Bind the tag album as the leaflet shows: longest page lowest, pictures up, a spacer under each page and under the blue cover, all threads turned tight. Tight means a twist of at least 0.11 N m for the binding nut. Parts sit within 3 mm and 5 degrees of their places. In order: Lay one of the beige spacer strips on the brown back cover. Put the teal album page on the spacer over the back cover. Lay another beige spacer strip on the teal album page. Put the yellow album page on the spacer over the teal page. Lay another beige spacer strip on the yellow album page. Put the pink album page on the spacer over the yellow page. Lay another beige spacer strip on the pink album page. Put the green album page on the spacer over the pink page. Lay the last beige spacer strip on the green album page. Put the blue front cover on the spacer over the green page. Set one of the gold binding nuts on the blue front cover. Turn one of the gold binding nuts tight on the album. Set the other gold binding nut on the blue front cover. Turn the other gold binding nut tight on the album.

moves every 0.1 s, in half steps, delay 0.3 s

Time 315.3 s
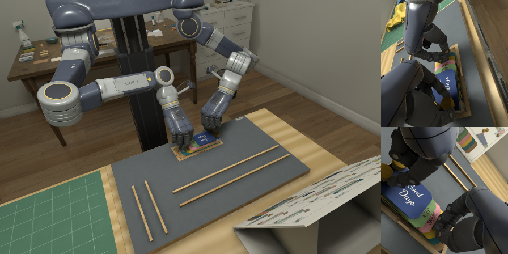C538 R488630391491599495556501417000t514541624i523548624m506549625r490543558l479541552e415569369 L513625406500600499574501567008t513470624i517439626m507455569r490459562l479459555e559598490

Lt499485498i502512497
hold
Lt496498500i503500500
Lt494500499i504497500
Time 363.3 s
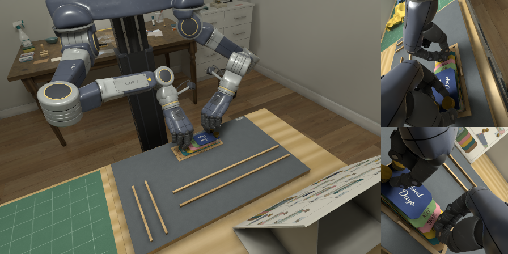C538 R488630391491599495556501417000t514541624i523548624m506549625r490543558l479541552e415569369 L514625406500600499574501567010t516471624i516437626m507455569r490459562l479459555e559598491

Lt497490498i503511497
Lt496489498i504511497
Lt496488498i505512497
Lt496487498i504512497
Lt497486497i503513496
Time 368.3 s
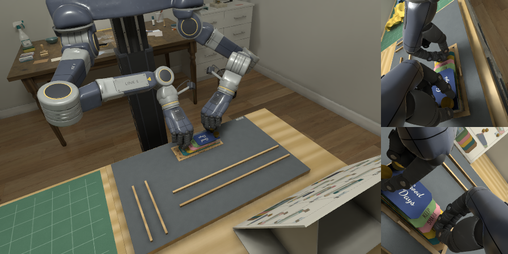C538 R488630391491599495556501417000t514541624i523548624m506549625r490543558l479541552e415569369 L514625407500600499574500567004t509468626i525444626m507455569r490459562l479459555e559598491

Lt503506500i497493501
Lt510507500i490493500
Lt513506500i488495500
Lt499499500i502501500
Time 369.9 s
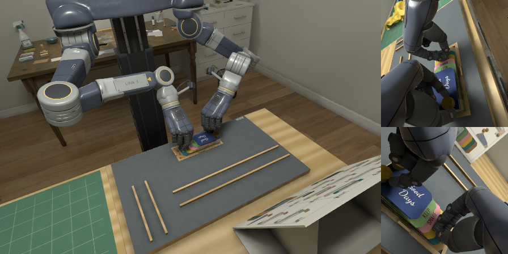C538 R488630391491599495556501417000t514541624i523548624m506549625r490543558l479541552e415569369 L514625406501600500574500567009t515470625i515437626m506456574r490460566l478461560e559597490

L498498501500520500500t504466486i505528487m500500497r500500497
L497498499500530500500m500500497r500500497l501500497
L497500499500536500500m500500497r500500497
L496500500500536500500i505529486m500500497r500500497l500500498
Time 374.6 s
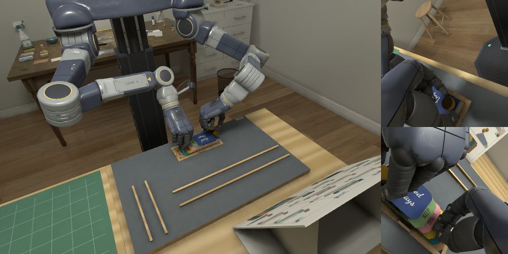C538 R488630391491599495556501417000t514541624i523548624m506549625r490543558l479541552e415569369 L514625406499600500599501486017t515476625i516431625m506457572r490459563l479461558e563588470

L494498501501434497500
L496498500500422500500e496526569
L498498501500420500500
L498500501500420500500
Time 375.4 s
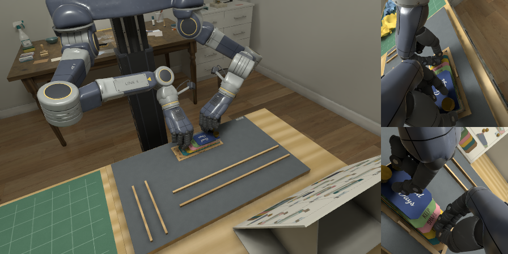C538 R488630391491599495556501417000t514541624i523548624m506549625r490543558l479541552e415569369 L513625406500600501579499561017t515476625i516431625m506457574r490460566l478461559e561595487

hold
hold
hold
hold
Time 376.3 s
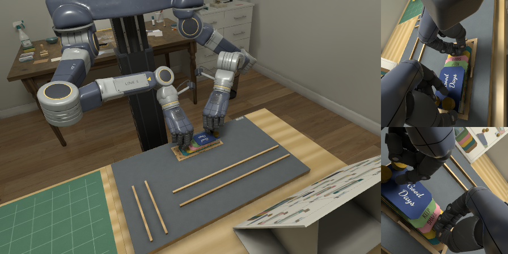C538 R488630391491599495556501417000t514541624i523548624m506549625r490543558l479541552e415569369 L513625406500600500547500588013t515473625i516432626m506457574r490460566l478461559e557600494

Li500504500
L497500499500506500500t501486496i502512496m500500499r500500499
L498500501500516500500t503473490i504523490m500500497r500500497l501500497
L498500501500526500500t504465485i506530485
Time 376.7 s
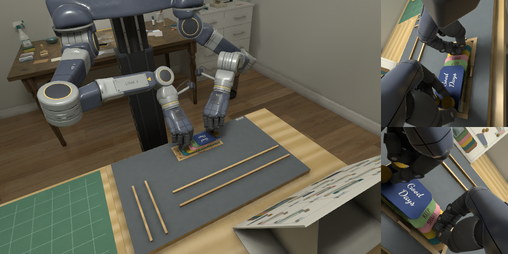C538 R488630391491599495556501417000t514541624i523548624m506549625r490543558l479541552e415569369 L514625406500600500547500588008t515470625i515437626m506457574r490460566l478461559e557600494

L497500499500534500500t503467485i506530485m500500497r500500497
L497498499500536500500i506531485m500500497r500500497l501499498
L497498499500534500500t500474490i504524490m500500497l501499498
L497498499500522500500t498480493i503519493m500500497r500500497l500499498
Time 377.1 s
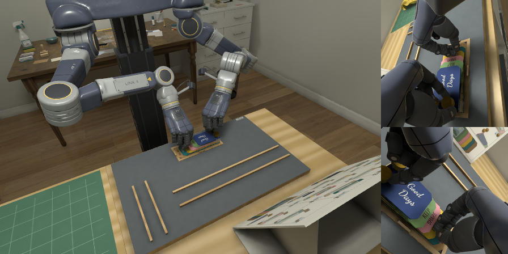C538 R488630391491599495556501417000t514541624i523548624m506549625r490543558l479541552e415569369 L514625406500600500559500581006t516468624i515439625m507457572r490460563l479461557e558599494

Lt498476491i501521491m500500497l500500498
Lt502472489i499521490m500500497r500499497l500500498
Lt504469487i503524488m500500497l500499498
L507498492499500498500t505467485i505526487m500500497r500499498l500499498
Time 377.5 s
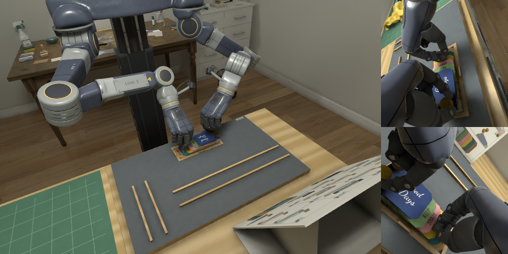C538 R488630391491599495556501417000t514541624i523548624m506549625r490543558l479541552e415569369 L513625407500600501574499567004t516468624i519442625m507457568r490460560l479460554e560596490

L512498489497510499500m500499498r500499499
L517498486496522498500t498475488i505524487m500499498r500499499l500499499e512484481
L518498487496530498500t496483492m500499499r500499499e515480478
L517498490497528499500r500499499
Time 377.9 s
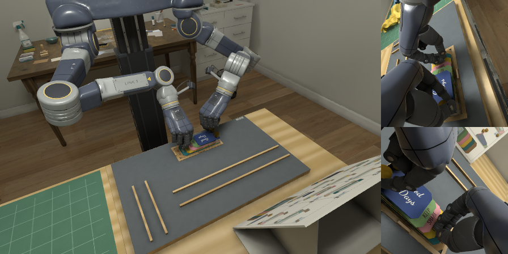C538 R488629391491599495556500417000t515541624i523549625m506549625r490543558l479541552e415569369 L512625407500600501576500565000t522454620i517447623m507456564r490459557l478459552e560596490

L517498490499516498500t495483491i505524487
Lt495483491i505525487r499499500
hold
hold
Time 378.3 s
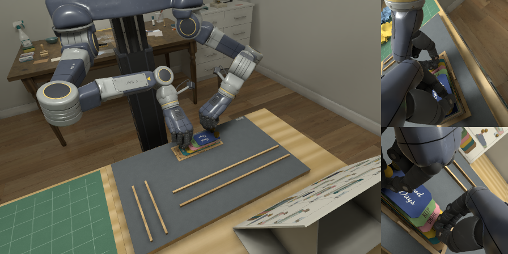C538 R488629391492600495556500417000t515542624i523549625m506550625r490543558l479541552e415569369 L512625407499600500588501547000t525452620i517447623m507455563r490458556l478458551e562594486

L502500499500500500500i505526486
hold
hold
hold
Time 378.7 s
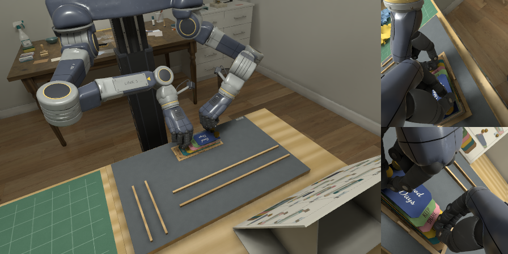C538 R488629391492600495556500417000t515542624i523549625m506550625r490543558l479541552e415569369 L512625406499600500589501545000t525450619i517446624m507455563r490457556l478458551e562593485

L498500501500500500500
hold
Lt495484492
Lt495485491i505524487
L498500501500500500500
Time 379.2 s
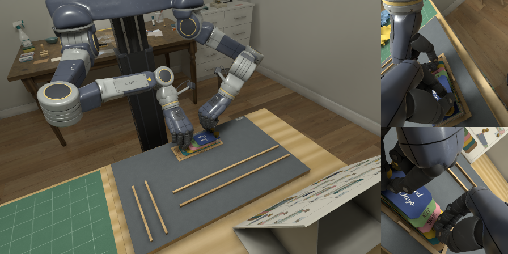C538 R488630391491599495556501417000t514541624i523548624m506549625r490543558l479541552e415569369 L512625407499600500589501545000t525450619i517447623m507455563r489457556l478458551e562594485

Ri500499500 Li504523487
Rt501505498 Lt496486490i504522488
hold
Lt496487490i503521488
Lt498490492i502518490
Rt501506498 Lt496503499i499504498m500500503r500500502l500500502
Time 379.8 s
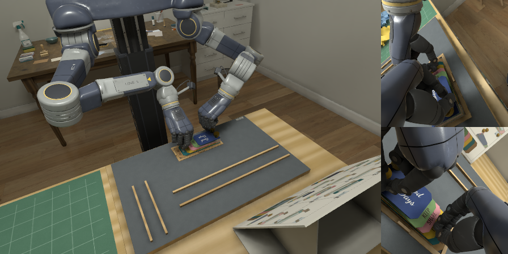C538 R488630391491599495556501417000t515541624i523548625m506549625r490543558l479541552e415569369 L511625407498600500590501544000t525451619i517448623m507455563r489457556l478458551e562594485

Lt493520504i495485504m500502508r501502507l501503505
Rt501507499i500499500 Lt493526504i496477505m500501507r501502508l501503507
Lt492524505i496480504
Rt501507498 Lt491517503m500500502r500501503l500500504
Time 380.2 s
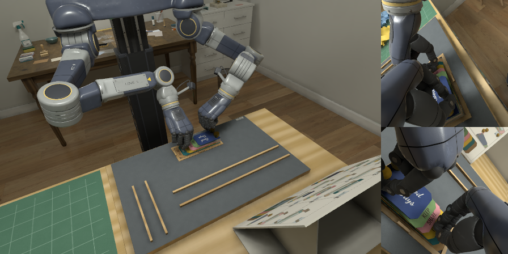C538 R488630391491599495556501417000t515541624i523548624m506549625r490543558l479541552e415569369 L511625407498600500590501544000t525455618i518449623m507456565r490457557l478458552e562594485

Lt493506502m499500502
Lt498499501i499499500m499500502r500500501
Lt501496501m500500502
Lm500500502
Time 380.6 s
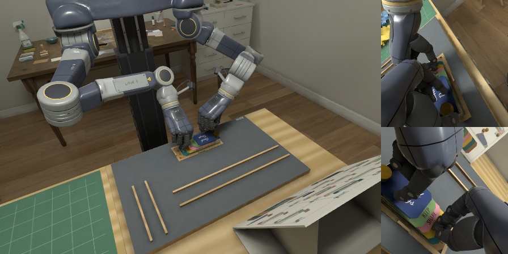C538 R488630391491599495556501417000t515541624i523548625m506550625r490543558l479541552e415569369 L511625407498600500590501544024t516480623i514427628m507457571r490460565l478461559e562594485

Lt501497500
Lt500498500
Lt500497500
hold
Lt499497500
Lt499497500
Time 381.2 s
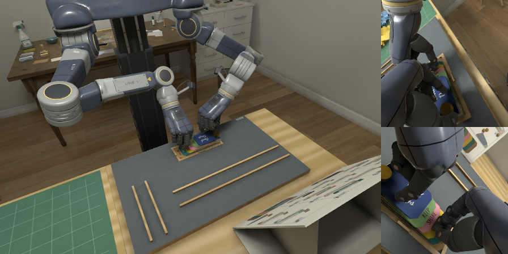C538 R488630391491599495556501417000t515541624i523548625m506549625r490543558l479541552e415569369 L511625407498600500590501544021t516477624i513426628m506457574r491460566l478461560e562594485

Lt499496500
hold
hold
Lt499496500
hold
Lt499495500
hold
Lt500495499
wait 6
Lt499495498
hold
Lt500495498
hold
hold
hold
Lt499494499
hold
hold
Lt500494500
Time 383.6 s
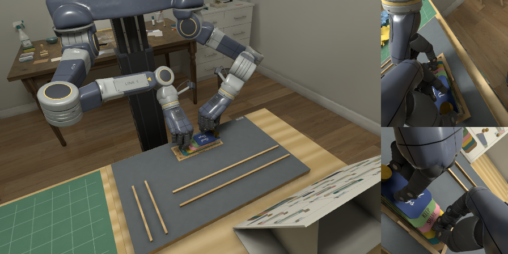C538 R488630391491599495556501417000t515541624i523548625m506549625r490543558l479541552e415569369 L512625407498600500590501544019t515475624i513426628m506457574r491460566l478461560e562594485

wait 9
Lt499494498
hold
hold
L504500495498480497500
L520500491499448494500
L526500490500426496500
L515500494499420498500t500498500
L503498498499434498500t500504501
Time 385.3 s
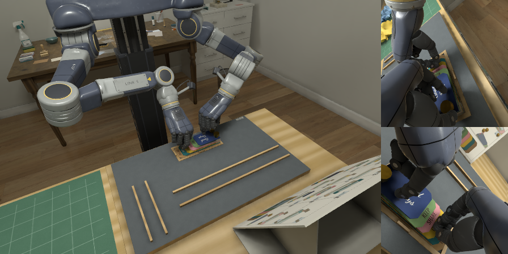C538 R488630391491599495556501417000t515541624i523548625m506549625r490543558l479541552e415569369 L513625406500600500584500554017t515473624i513426628m506457574r491460566l478461560e561594486

L499498498500466500500t501505501i500501499e496506509
Li499500500
hold
Li499500500
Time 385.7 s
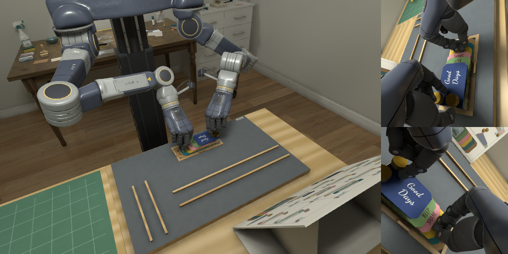C538 R488630391491599495556501417000t515541624i523548625m506549625r490543558l479541552e415569369 L516625405501600500547499588016t514472624i513426628m506457574r491460566l478461560e558599494

hold
L497500502t500498500i500509500
L492500507t500497500i501514499
L485500511500502500500i501515499
L486500508t500497500i500511498
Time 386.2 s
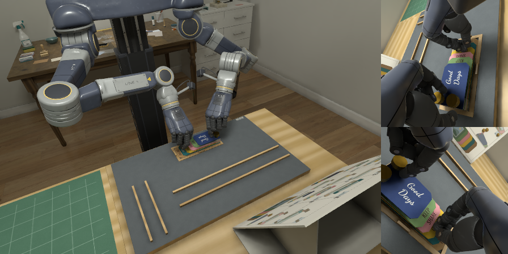C538 R488630391491599495556501417000t515541624i523548625m506549625r490543558l479541552e415569369 L516625405501600500546499589018t515475624i513426628m506457574r491460566l478461560e558599494

Li499504499
Lt500497500i499503499
L499500503501502502500t500497499i500510498
L498500501501508502500t501485495i503524492m500500498r500500498l501500498
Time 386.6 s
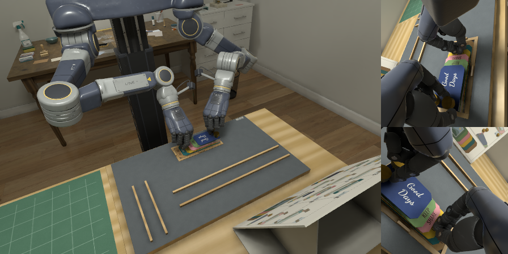C538 R488630391491599495556501417000t515541624i523548625m506549625r490543558l479541552e415569369 L514625406501600500546500589009t515471624i515438628m506457574r491460566l478461560e558599494

L498498501500516500500t503475490i506536484m500500497r500500497
L499498503500524500500t503471488i507538480m500500497l501500497
L499498503500532500500i507537481m500500497r499500497
L498498504500538500500m500500497r499500497l500500498
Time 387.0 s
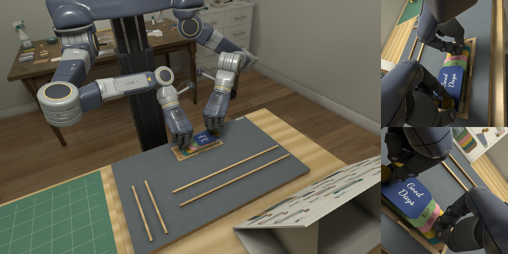C538 R488630391491599495556501417000t515541624i523548625m506549625r490543558l479541552e415569369 L514625406500600500550500587007t515470624i515440627m506456573r491460564l479461559e558599494

L499498503500536500500t501470488m500500497r500500497l500500498
L501498502500524500500m500500497r500499497l500500498
Li507537481m500500497l500499498
Lt499471488m500500497r500499497l500499498
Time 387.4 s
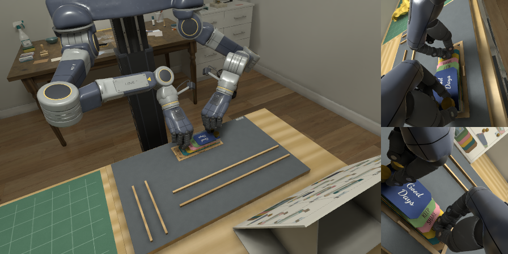C538 R488630391491599495556501417000t515541624i523548625m506549625r490543558l479541552e415569369 L513625406500600500569500572006t518470624i516441627m506456569r490460561l479460556e560597492

hold
Lm500499497r500499498l500499498
L501498502502510499500
L503498501501518497500
L503498501499514498500t498471487i508538480r499499499
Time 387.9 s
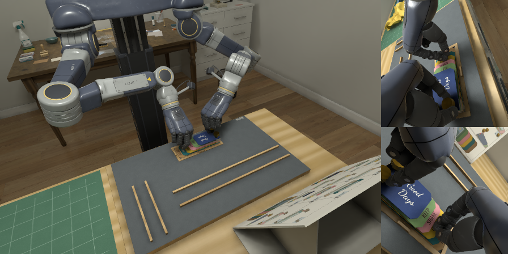C538 R488630391491599495556501417000t515541624i523548625m506549625r490543558l479541552e415569369 L513625406500600500574500567006t519470624i515441627m506456565r490459557l478459553e560596491

L504498502500506500500
hold
Lt496471488l500500499
L498500501500500500500
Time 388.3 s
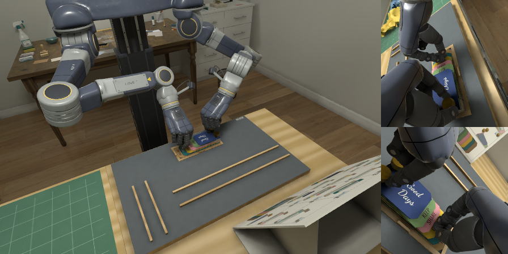C538 R488630391491599495556501417000t515541624i523548625m506549625r490543558l479541552e415569369 L513625406501600500579500561007t520470624i515441627m506455563r490458556l478459552e561595489

hold
hold
hold
L498500501500500500500
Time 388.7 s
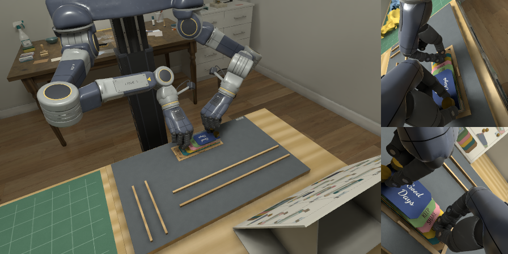C538 R488630391491599495556501417000t515541624i523548625m506549625r490543558l479541552e415569369 L513625406500600500580500560007t519470624i515442627m506455563r489457556l478458551e561595489

hold
hold
Lt495471487
hold
Lt497485495i503520492
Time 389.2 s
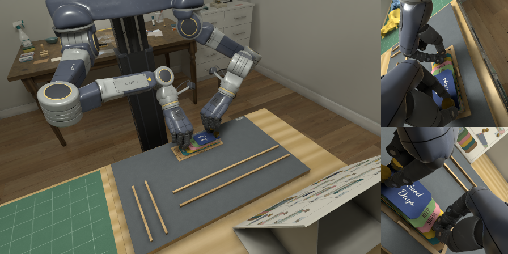C538 R488630391491599495556501417000t515541624i523548625m506549625r490543558l479541552e415569369 L513625406500600499579501561007t519470624i516442627m506455563r489457556l478458551e561595489

Lt501500500i500499500
Lt502501500i500498500
Lt501502500i500498500
Lt500503500i500497500
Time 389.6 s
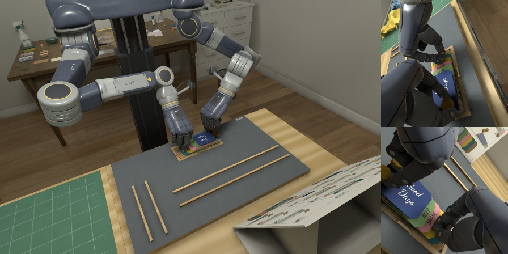C538 R488630391491599495556501417000t515541624i523548625m506549625r490543558l479541552e415569369 L513625406500600500579501561007t517471624i515442627m506455563r489457556l478458551e561595489

Lt499507500i499490499m500500502r500501502l500501501
Lt498507500i499490498m500500504r500502506l501502505
Lt498503500i500494498m500501504r500501504l501501504
Lt497498500i500499499m500501507l501502504
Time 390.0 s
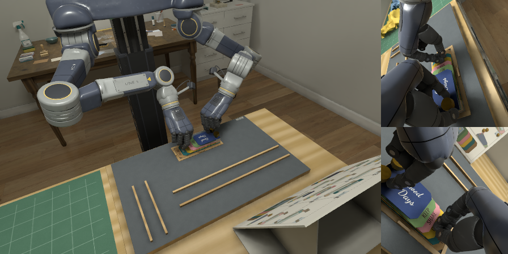C538 R488630391491599495556501417000t515541624i523548625m506549625r490543558l479541552e415569369 L513625406500600500579501561011t519473624i515439627m506455563r489457556l478458551e561595489

Li500501500m500500504r500501505l501501504
Lm500499504
Lm500500502r500501504l500499503
Lt500499500i500501500m500500502r500500502l500500501
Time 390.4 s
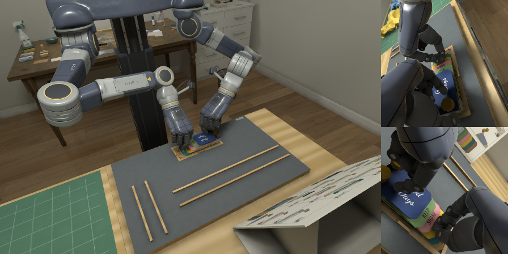C538 R488630391491599495556501417000t515541624i523548625m506549625r490543558l479541552e415569369 L513626406500600500580501561020t516478624i515430625m506456568r490459560l478461555e561595489

Lm500500502l500500501
L500498500502490499500
L504496500501468497500m500500502
L504496500501466497500
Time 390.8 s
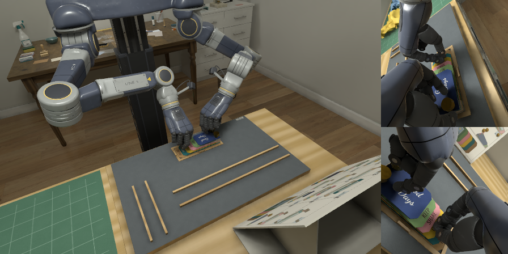C538 R488630391491599495556501417000t515541624i523548625m506549625r490543558l479541552e415569369 L513625406500600500580501561018t515476624i515430625m506456572r490460565l478461559e561595489

L501498502500482500500
hold
hold
hold
